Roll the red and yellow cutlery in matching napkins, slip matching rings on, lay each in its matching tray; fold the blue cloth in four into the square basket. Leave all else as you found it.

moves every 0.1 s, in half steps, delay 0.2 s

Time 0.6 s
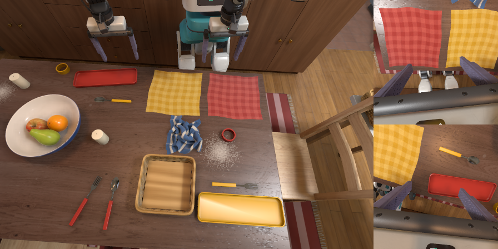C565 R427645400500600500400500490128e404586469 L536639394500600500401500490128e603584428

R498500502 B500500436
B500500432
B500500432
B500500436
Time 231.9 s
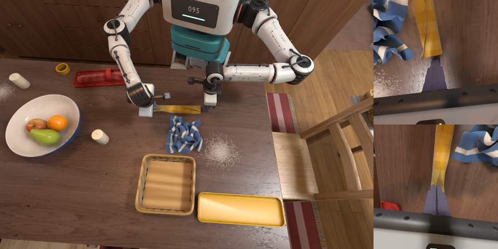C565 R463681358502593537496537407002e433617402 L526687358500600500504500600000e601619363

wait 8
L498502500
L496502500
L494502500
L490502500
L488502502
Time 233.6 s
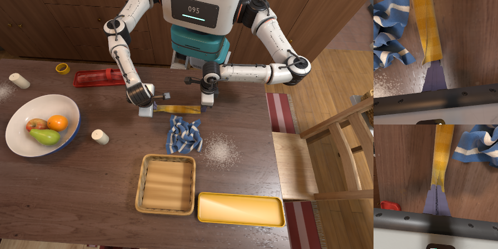C565 R463681358502593537496537407002e433617402 L523687358500600500504500600000e598620362

L496502502
hold
L498502500
hold
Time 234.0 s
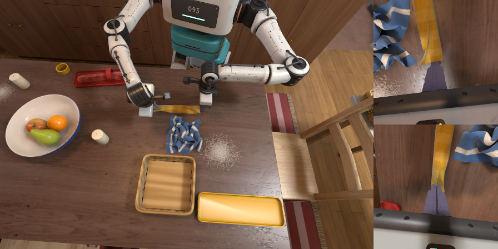C565 R463681358502593537496537407002e433617402 L522687358500600500504500600000e597620362

hold
hold
L502498500
L504496500
L506488498
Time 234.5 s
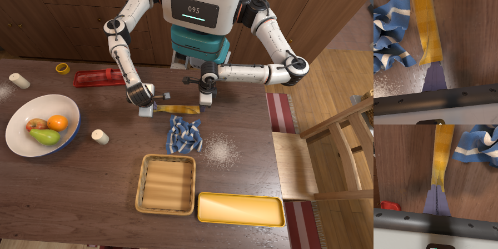C565 R463681358502593537496537407002e433617402 L522687358500600500504500600000e597620362

L508480498500500500510
L506472500500500500509
L504466500500500500523
L496460498
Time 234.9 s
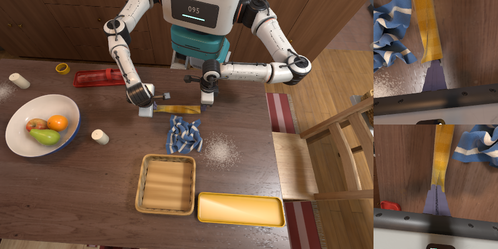C565 R463681358502593537496537407002e433617402 L523684358500600500504500600000e598619362

Re500502500 L488456500500500500527e490474496
L476462499500500504500
L464468499502500506513
L450478498502500510500
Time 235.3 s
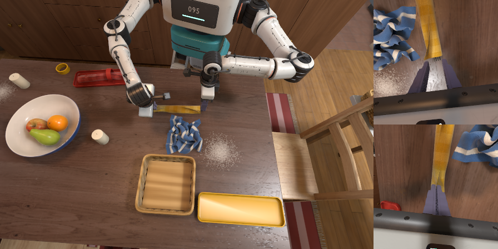C565 R463682358502593537496537407002e433617402 L521675358499600500504500600036e597614362

L438488500500500512509
L438492500500500512500
L446494498502500510503
L462496498502500508500
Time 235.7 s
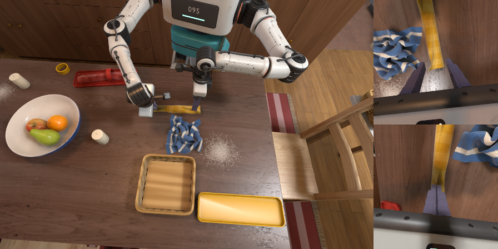C565 R463681358502593537496537407002e433617402 L510671358492600500504500600057e591613360

L476496499500500506500
L488498500
hold
hold
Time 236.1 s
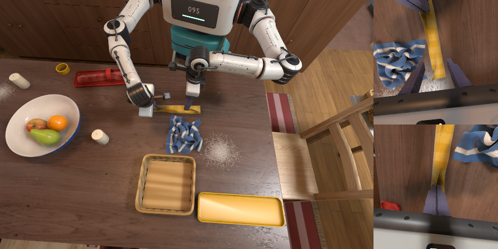C565 R463681358502593537496537407002e433617402 L502669357487599501504500600060e586614359

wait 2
R500502498498500500507
R500502496496500500500
R500502494496500500512
R498502492494500502500
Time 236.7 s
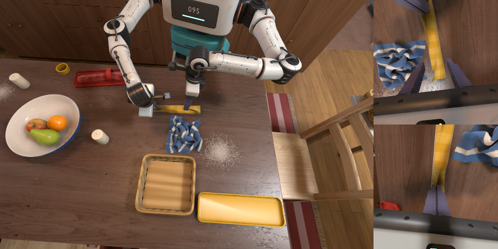C565 R463682358502593537496537407002e432617402 L502670358486599501504500600060e585614359

R498502490492500502513
R498502488488500500500
R501500486484500499500
R501500482480500501500 L502500500
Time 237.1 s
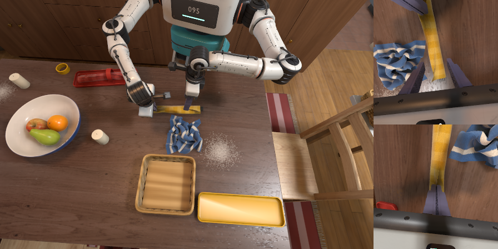C565 R463682356501595532496532405003e431617402 L502670358486599501504500600060e585614359

R501498480478500501500 L504500500500500500496
R499492484478500501500e467484515 L512502500500500498500
R498484488478500499500 L520502501500500496494
R498476494482500499500 L530504501500500494500
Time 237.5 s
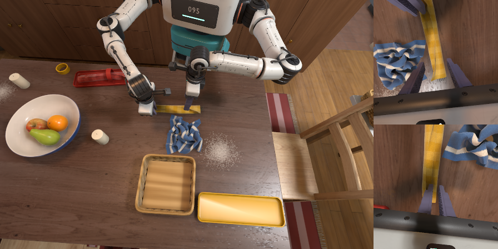C565 R463682352500598518496518402015e425616405 L502670358486599501504500600060e586614359

R494472500486500499500 L540506502498500492494e520492505
R484476505490500502500 L542508502498500492500e522494505
R467482513492500500500 L540508502500500492494
R451492520496500500500 L540512504500500492500
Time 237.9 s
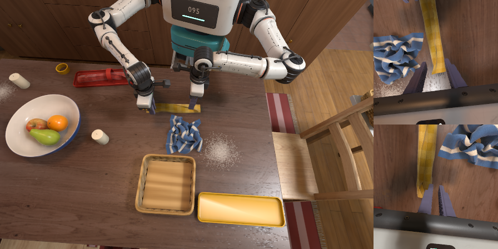C565 R463677351500600504496504400015e418613409 L509671358491600500504500600048e590613359

R439500526 L538514504500500492500
R439506526 L534516501500500492500
R443510522 L530520503500500494500
R455516516 L522524503500500496500
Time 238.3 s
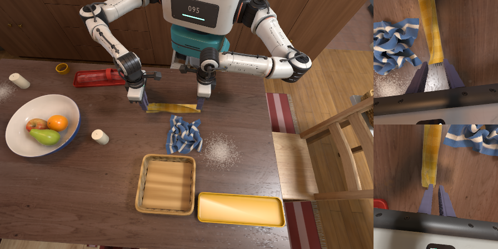C565 R453675355500600500496500400015e408612416 L518673358496600500504500600042e595614361

R468518511 L514524501
R480516505 L506518500500500498500
R488510502 L502512500
hold
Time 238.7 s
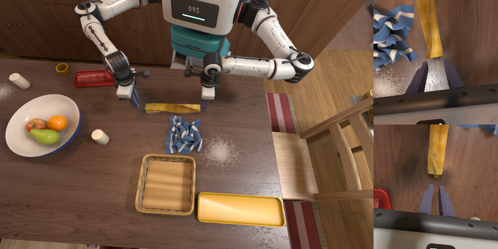C565 R442678359500600500496500400015e402614422 L523678359499600500504500600042e598616362

R500502500 L500502500
hold
R500500500
R500500500 L500500500500500500497
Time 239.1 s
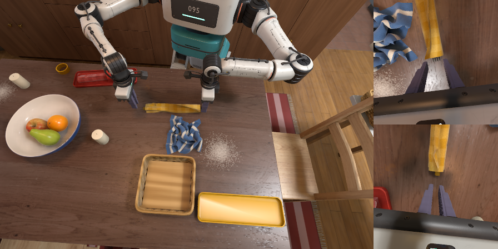C565 R441680359500600500496500400015e401614423 L523680359500600500504500600042e598616362

R500502500 L500502500
R502506500500500500495 L500506500
R504512498 L500512500
R506516498500500500495 L500516500
R506520498 L500520502
R506522500500500500497 L500522502
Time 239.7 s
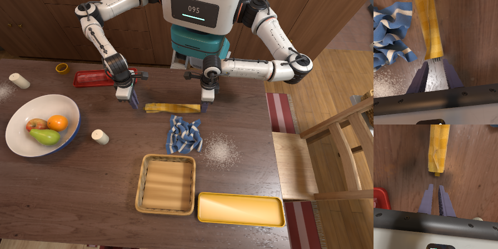C565 R441681359500600500496500400010e402615422 L523681359500600500504500600039e598617362

R504522498 L500520502
R504520498500500500497 L502518502e500500500
R504514500e500502500 L502514502500500500497
R502508500 L500506500
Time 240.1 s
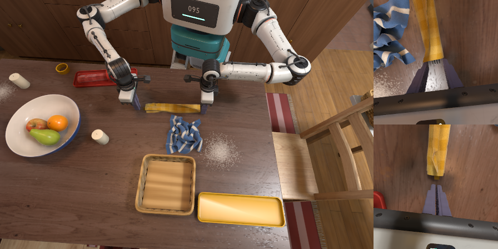C565 R442686358500600500496500400004e402617422 L523685359500600500504500600039e598619362

hold
hold
hold
hold
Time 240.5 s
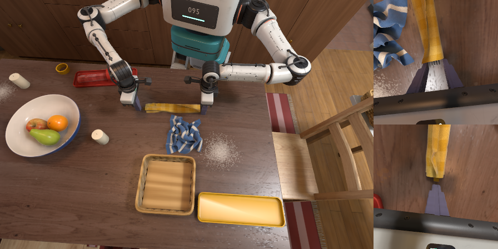C565 R443688358500600500496500400000e403618421 L523687359500600500504500600039e598619362

hold
L500500500500500500496
hold
L500500500500500500496
hold
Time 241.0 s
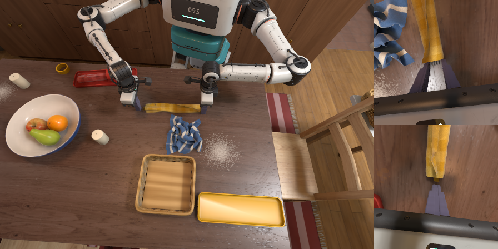C565 R443688358500600500496500400000e403618421 L523687359500600500504500600032e598619362

L500500500500500500496
hold
L500500500500500500496
hold
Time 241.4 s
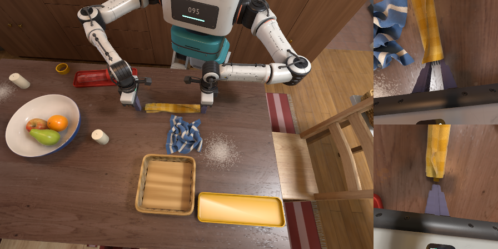C565 R443688358500600500496500400000e402618421 L523687359500600500504500600024e598619362

L500500500500500500496
hold
hold
hold
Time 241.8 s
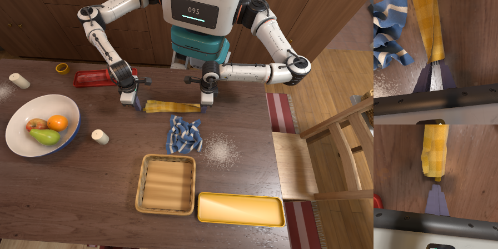C565 R443688358500600500496500400000e402618421 L523687359500600500504500600021e598619362

hold
L500500500500500502500
hold
L500498500500500504500
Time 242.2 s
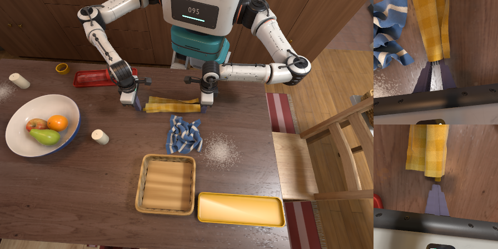C565 R443688358500600500496500400000e402618421 L523687359500600500504500600021e598619362

L500498500500500504500
L500498500500500504500
hold
L500500500500500502500
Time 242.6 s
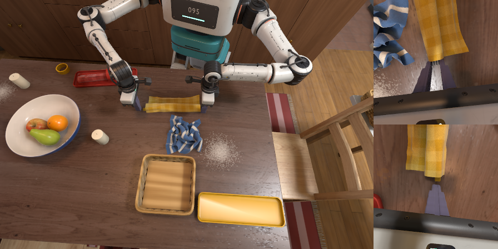C565 R443688358500600500496500400000e402618421 L523687359498600500504500600021e600619363

hold
hold
R502500500
hold
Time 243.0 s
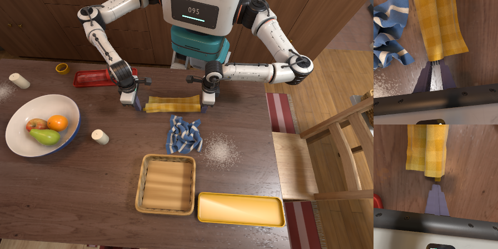C565 R443688358500600500496500400000e402618421 L523687359496600500504500600021e601620363

R506500500
R508500500
R510500498
R510500498
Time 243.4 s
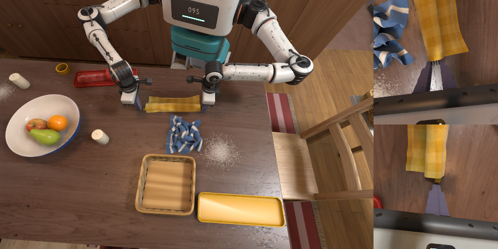C565 R444688358500600500496500400000e403618421 L523687359496600500504500600021e601620363

R510500500
R510500500
R510500500
R510500498
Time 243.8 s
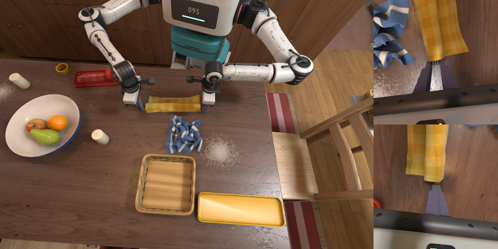C565 R446688358500600500496500400000e404618420 L523687359496600500504500600021e601620363

R510500498
R508500500
R506500500
hold
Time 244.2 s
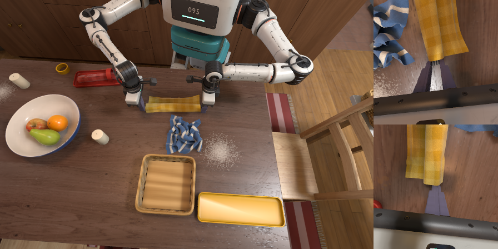C565 R448688358500600500496500400000e405618419 L523687359496600500504500600021e601620363

hold
R500500500
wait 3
L498500500
L496500500
L496500500
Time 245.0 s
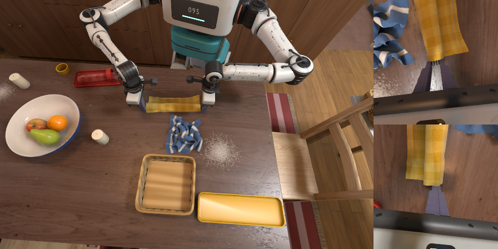C565 R449688358500600500496500400000e405618419 L523687359496600500504500600021e601620363

L496500500500500498500
L496500500
L496500500
hold
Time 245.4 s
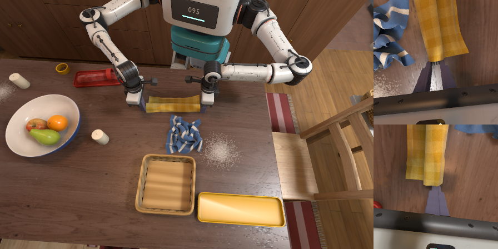C565 R449688358500600500496500400000e405618419 L522687359497600500504500600021e599620363

hold
L500500500500500500510
L500500500500500500507
hold
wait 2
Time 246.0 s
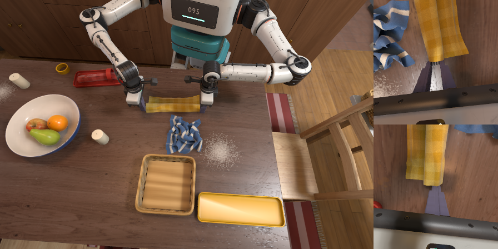C565 R449688358500600500496500400000e405618419 L522687359497600500504500600024e599620362

hold
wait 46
L502500500
L506500500
L512502500500500498500
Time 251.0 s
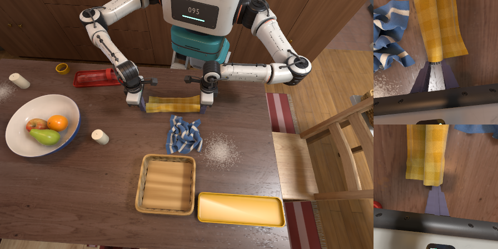C565 R449688358500600500496500400000e405618419 L522687359497600500504500600028e599620362

L518502499
L520502499500500498500
L518500501500500496500
L514500501
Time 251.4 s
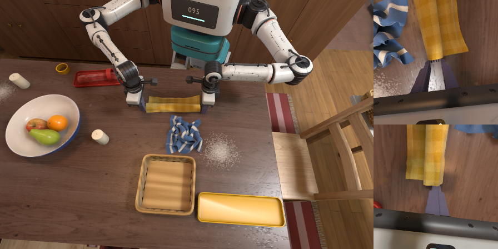C565 R449688358500600500496500400000e405618419 L524687359498600500504500600028e601620363

L508500498
hold
hold
hold
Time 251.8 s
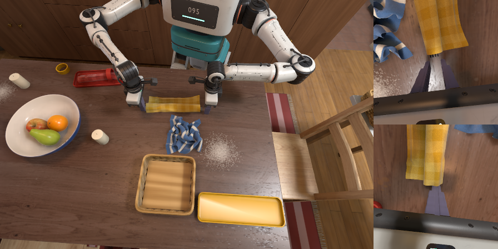C565 R449688358500600500496500400000e405618419 L527687359500600500504500600028e603619364

L500500500500500500496
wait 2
L500500500500500500496
hold
L500500500500500500496
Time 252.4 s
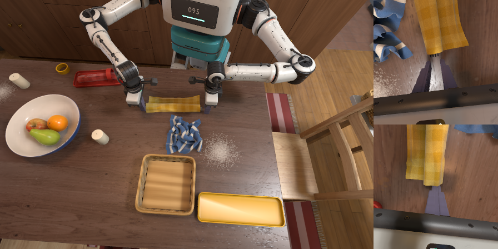C565 R449688358500600500496500400000e405618419 L528687359500600500504500600024e603619364

hold
L500500500500500500496
hold
L500500500500500500497
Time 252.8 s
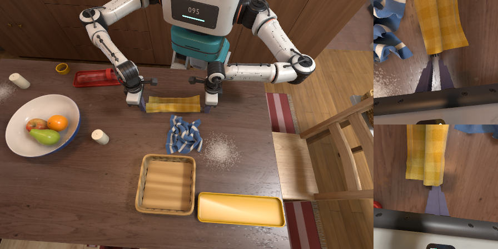C565 R449688358500600500496500400000e405618419 L528687359500600500504500600016e603619364

hold
L500500500500500500497
hold
L500500500500500500497
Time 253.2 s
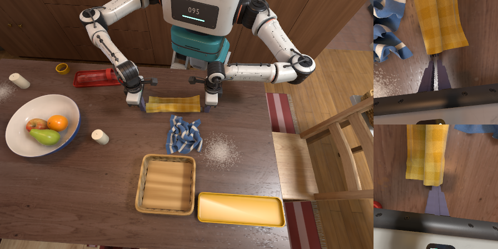C565 R449688358500600500496500400000e405618419 L528687359500600500504500600009e603619364

hold
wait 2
L498500500
L494502500
L492502500
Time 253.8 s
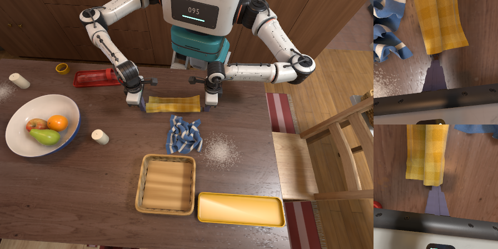C565 R449688358500600500496500400000e405618419 L528687359500600500504500600000e603619364

L490500502
L490500502
L490500500
L490500500
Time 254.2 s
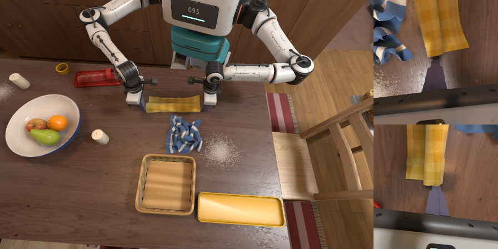C565 R449688358500600500496500400000e405618419 L526688359500600500504500600000e601620363

L488500500
L488500500
L490500500
L492500500
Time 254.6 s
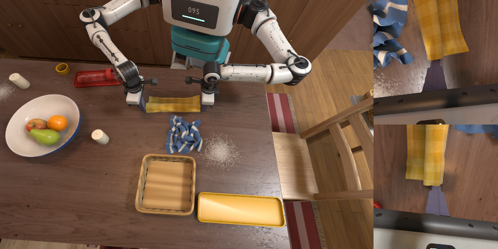C565 R449688358500600500496500400000e405618419 L523688359500600500504500600000e599620362

L494500500
L496500500
hold
hold
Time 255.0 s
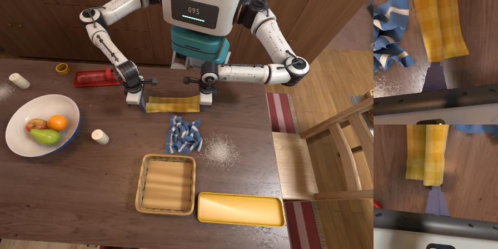C565 R449688358500600500496500400000e405618419 L522688359500600500504500600000e597620362

hold
R498500500 L504500500
R494498500 L506498500
R492496502500500500510 L508496500500500500510
R492490502500500500507 L508492500500500500507
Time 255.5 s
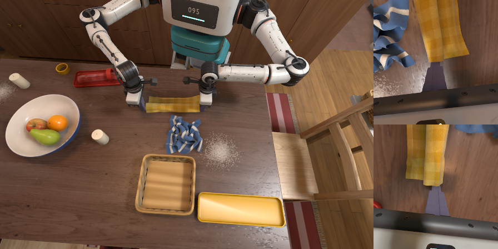C565 R449688358500600500496500400000e405618419 L522688359500600500504500600000e597620362

R492484502500500500511 L508484500500500500511
R496472502 L504472500
R500464502500500500518 L500462502500500500508
R504462506 L494460504
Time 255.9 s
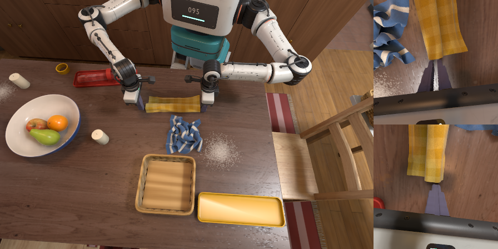C565 R447685358500600500496500400002e404617420 L524685359500600500504500600010e599619362

R510464510500500500516 L488464510500500500517
R523472519 L475472517e474482491
R533482527 L463482525e461486486
R539488530 L455488526e452488488
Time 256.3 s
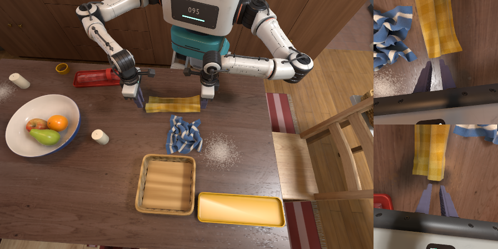C565 R449677360500600500496500400021e404614420 L522676361499600500504500600021e597616362

R541492532 L453492528
R539494530 L455494528
R535494525 L461494524
R525496519 L473496515
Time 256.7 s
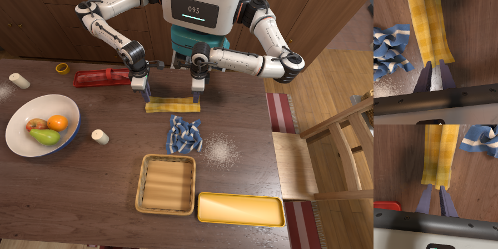C565 R457674367500600500496500400021e404612420 L512674367500600500504500600021e588613359

R516498513 L484498509
hold
hold
hold
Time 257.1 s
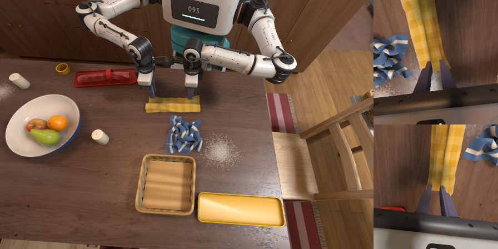C565 R462673370500600500496500400021e405612419 L506673370500600500504500600021e580612358

R502504502 L500504502
R502508502 L498510504
R504516506 L496516510
R506522510 L495522514
R506526510 L495526514
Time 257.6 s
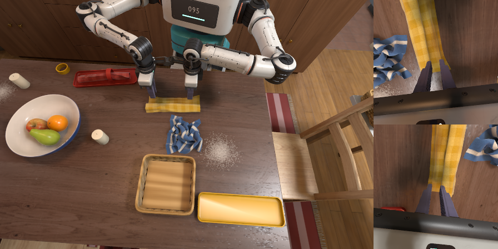C565 R462674371500600500496500400021e405612419 L506674370500600500504500600021e580613358

R504530510e498508502 L494528512
R504530508 L496528510
R502526504 L498526506
R500524502 L500524504
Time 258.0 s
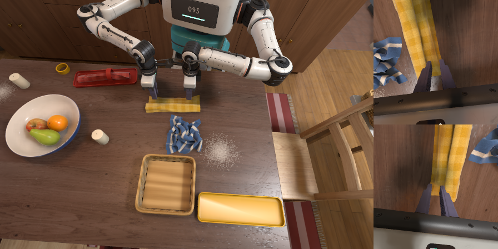C565 R463680373500600500496500400021e404615420 L505680373500600500504500600021e579616358

R500522500 L500522502
R502520500 L500520500
R500518500 L500518500
R500512500 L500512500
